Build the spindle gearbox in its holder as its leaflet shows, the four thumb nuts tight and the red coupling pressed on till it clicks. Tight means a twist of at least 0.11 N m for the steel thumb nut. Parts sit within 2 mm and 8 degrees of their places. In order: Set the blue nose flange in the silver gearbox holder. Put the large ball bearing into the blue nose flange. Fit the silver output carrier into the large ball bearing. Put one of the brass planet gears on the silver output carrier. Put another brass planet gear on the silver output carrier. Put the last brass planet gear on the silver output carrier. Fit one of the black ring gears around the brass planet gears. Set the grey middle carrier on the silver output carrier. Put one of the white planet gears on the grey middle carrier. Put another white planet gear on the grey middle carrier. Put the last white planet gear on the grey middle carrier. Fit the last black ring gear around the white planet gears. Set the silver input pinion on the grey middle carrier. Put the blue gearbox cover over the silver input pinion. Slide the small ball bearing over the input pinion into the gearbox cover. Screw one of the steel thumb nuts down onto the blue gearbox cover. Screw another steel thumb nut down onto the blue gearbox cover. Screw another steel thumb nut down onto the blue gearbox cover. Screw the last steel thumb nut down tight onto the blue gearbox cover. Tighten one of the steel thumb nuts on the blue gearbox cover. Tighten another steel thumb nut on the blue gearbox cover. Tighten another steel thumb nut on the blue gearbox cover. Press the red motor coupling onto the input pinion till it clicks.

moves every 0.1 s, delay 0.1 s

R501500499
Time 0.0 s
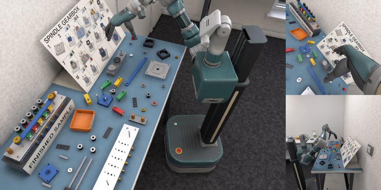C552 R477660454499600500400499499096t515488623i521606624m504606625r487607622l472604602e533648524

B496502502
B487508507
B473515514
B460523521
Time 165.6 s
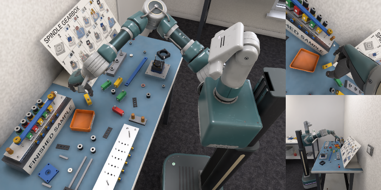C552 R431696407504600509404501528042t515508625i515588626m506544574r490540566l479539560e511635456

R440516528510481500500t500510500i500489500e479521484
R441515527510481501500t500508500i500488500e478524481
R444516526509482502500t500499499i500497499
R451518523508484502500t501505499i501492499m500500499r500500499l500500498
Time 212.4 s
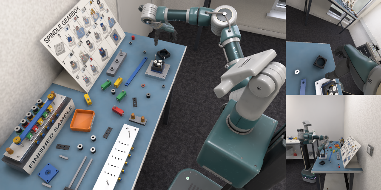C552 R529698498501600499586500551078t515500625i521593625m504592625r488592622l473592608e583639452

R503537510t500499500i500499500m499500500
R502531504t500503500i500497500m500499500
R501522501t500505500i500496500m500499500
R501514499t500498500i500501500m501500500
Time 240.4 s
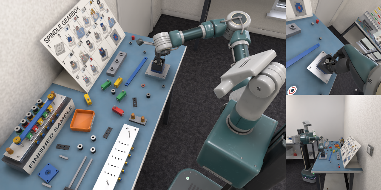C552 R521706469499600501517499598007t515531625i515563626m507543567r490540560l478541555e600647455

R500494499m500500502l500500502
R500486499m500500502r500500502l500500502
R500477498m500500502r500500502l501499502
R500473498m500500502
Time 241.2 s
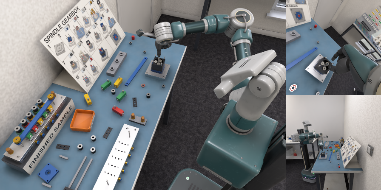C552 R521693469499600501518500598008t515531625i515563626m507543573r490540566l479540559e601644454

hold
hold
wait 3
Rt500495501i500506501m500500504
Rt499483502i501519502m499501520
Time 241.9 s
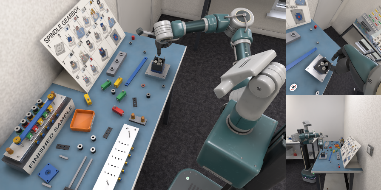C552 R521692469499600501518500598008t515530625i515564626m506544575r490540566l479540559e601643454

Rt500469501i503531501m499528544
Rt500465498i506533498m499554544
Rt501474496i506522496m501552525
Ri505511497m501536505
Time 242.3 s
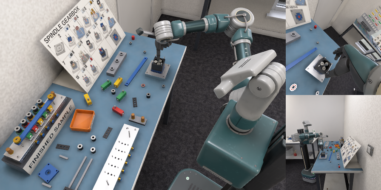C552 R521692469499600501518500598080t515496625i520599626m505582624r490540566l479540559e601643454

Rm501516500
hold
hold
B500500503
B500500512
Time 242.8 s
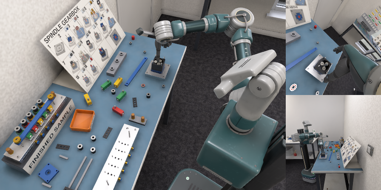C552 R521692469499600501518500598096t515488623i523606624m506606626r490540566l479540559e601643454

B500500527
B500500543
B500500557
B500500567
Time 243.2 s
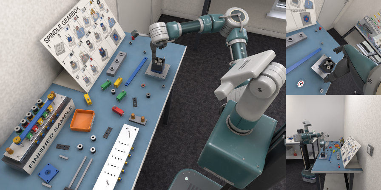C552 R513692465499600501511500599096t515488623i523606624m506606626r490540566l479540559e593643455

B500500575
B500500579
B500500580
B500500577
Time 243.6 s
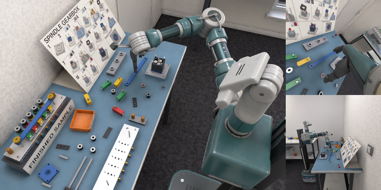C552 R488692448499600500491500600096t515488623i523606624m506606626r490540566l479540559e568643454

B500500571
B500500562
B500501551
B500501537
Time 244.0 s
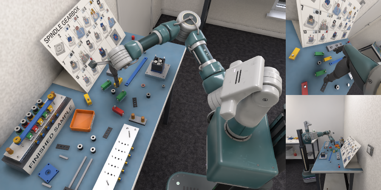C552 R466692426499600500472500596096t515488623i523606624m506606626r490540566l479540559e544643448

B500500522
hold
hold
hold
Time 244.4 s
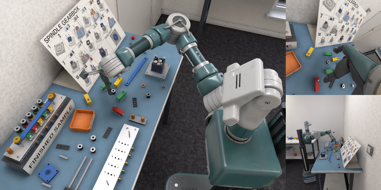C552 R459692416499600500464499593096t515488623i523606624m506606626r490540566l479540559e535643445

hold
hold
R496500491500498500500t500510501i500495501m500495499
R491500482500497500500i500489501m500489499
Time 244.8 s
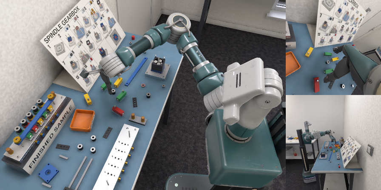C552 R460692417499600500465500594096t515488623i523606624m506606626r490540566l479540559e535643445

R484501471500495500500t500509501i500488501m500488500
R478502464500493500500t499506500m500494500
R473502455500491500500m500495500
R469503449500490500500t500505501i500501500m500498500
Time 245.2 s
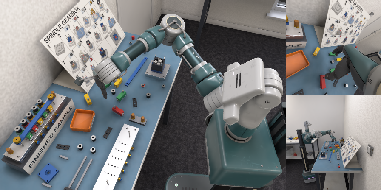C552 R454692407499600500459500591080t515499624i523593626m506594625r490540566l479540559e528641440

R467503445500489500500t500501500i500499499
R466503444500488500500e464495460
R466503443500488501500t500499500
R466502443500488501500
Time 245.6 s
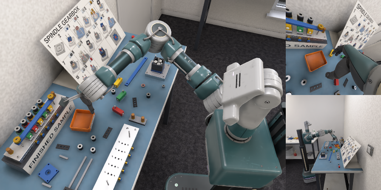C552 R440694386500600500446500584075t515502624i523591625m506592625r490540566l479540559e513639425

R466503443500489501500
R465503443500489501500
R465503443500488501500
R466502444500488501500
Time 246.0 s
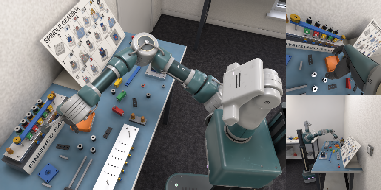C552 R426696364500600500433500574075t515502624i523591625m506592625r490540566l479540559e500640407

R467503446500489501500
R469504449500490501500
R473508456500491501500
R478512463500492501500
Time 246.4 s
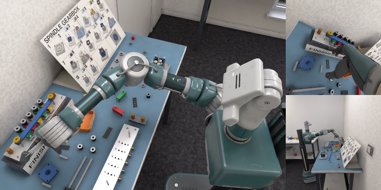C552 R413697342501600500422500563075t515502625i523591625m506592625r490540566l479540559e492644386

R484516474500495501500
R489518483500497501500
R495516492500498501500e497516491
R498511496e498515498
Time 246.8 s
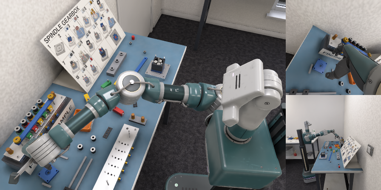C552 R406704330501600500418501557075t515502625i523591625m506592625r490540566l479540559e490651372

R501506499e498512501
R501502500e499510501
R501501500e499508500
Re500507500
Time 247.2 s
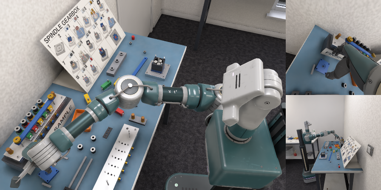C552 R405707329500600500417500556075t515502625i523591625m506592625r490540566l479540559e489655372

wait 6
R501500500
hold
hold
hold
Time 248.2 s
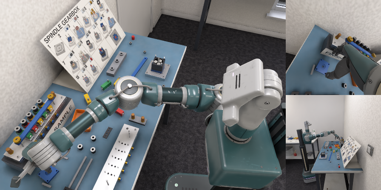C552 R405707330500600500417500556075t515502625i523591625m506592625r490540566l479540559e489657373

R504506497e500508501
R506513495500500501500e498515502
R505521495e499518502
R502523497
R501526499
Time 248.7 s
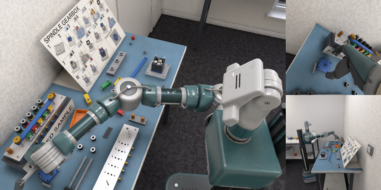C552 R406712329500600500417500556075t515502625i523591625m506592625r490540566l479540559e488661373

R501526499
R501522500
R500519500m501500500e500517499
R500513500e500515500
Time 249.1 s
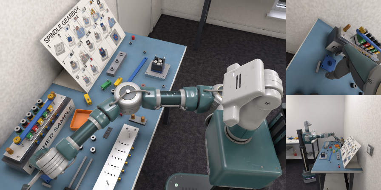C552 R406722328499600500417499556075t515502625i523591625m506592625r490540566l479540559e488666373

R501510500m501501500
hold
hold
Rm500502500
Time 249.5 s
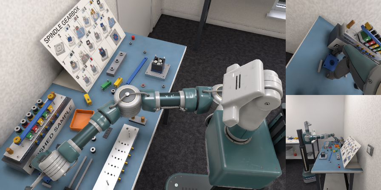C552 R406726328499600501417499556074t515502625i523591625m506590625r490540566l479540559e488670373

R501500500t500502500i500495501m500498500
Rt500508500i500490501m500492500
Rt500511500i500488500m500488500
Rt500511500i500496500
Rt500503500i500496500m500495500
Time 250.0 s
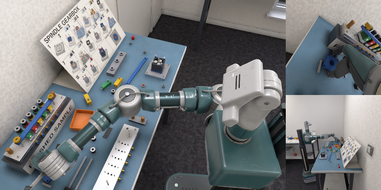C552 R406726329499600501417499556057t515510625i523581625m506583625r490540566l479540559e488670373

Rt500502500m499500500
Rt501510499i500493499m500496499r500500498l500500498
Rt501519498i499489499m500492499r500500497
Rt501521497i499488498m500491498l501500497
Rt501522497i499486498m500489498r500500497
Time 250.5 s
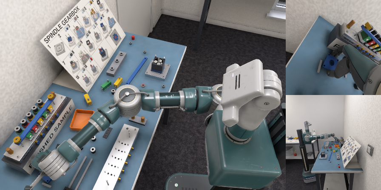C552 R406726328499600500417499556054t515512624i523580625m506581625r490540564l479540558e488670373

Rr500500497l501500498
Rl500500498
Rt502522496r499500497l500500498
hold
R501495499r500501497l500501498
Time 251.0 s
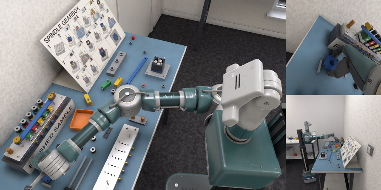C552 R406726328499600500417499556053t515512624i524580625m507580625r490540560l479540554e488670373

R501487499
R501477499
R501471500r499501499l500501498
R501469500
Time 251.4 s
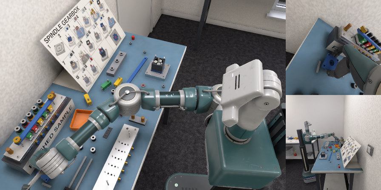C552 R406720328499600500417499556053t515512624i524579625m507580625r490541557l479541552e488667373

R501468500
R501465499r500501499
R501460499
R501460499e502484494
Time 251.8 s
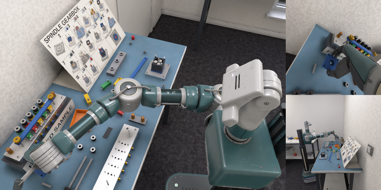C552 R406707328500600500417500556053t515512624i524579625m507580625r490542556l478542551e488661373

R501463500e502487494
R501471499
R501478499
R501485499
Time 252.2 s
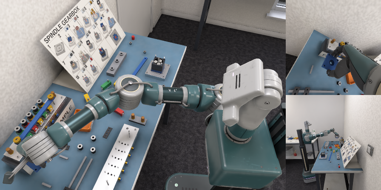C552 R406694328500600500417500556053t515512624i524579625m507580625r490542556l478542551e489654372

hold
hold
hold
hold
hold
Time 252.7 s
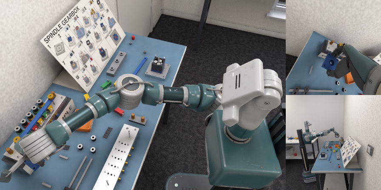C552 R406691328500600500417500556053t515512624i524579625m507580625r490542556l478542551e490653371

B498499495
B494495482
B487490463
B480485446
B476483436
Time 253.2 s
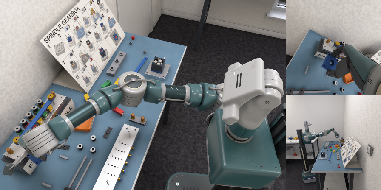C552 R408692337500600501420500560053t515512624i524579625m507580625r490542556l478542551e494653376

B476483435
B479485442
B485489457
B492494478
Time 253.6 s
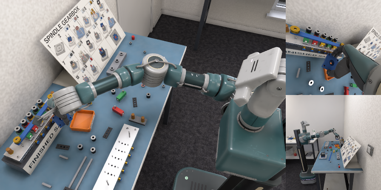C552 R423691374500600500431500573053t515512624i524579625m507580625r490542556l478542551e513653397

hold
hold
hold
hold
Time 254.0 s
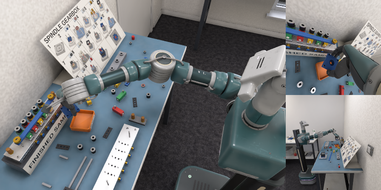C552 R426691381500600500434500575053t515512624i524579625m507580625r490542556l478542551e518653400

hold
hold
hold
hold
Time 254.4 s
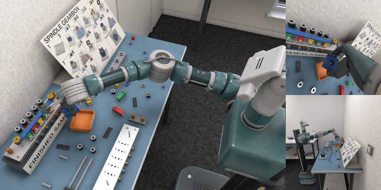C552 R426691381500600500434500575053t515512624i524579625m507580625r490542556l478542551e518653401

R509500506500502500500
R518500514500505500500
R529499525500509500500
R536499531500511500500
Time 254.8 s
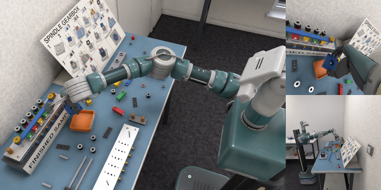C552 R430691385499600500438499578053t515512624i524579625m507580625r490542556l478542551e519652406

R544500538500514499500
R549500543500516499500
R552500546500517499500e530493547
R554500547500517499500e536482544
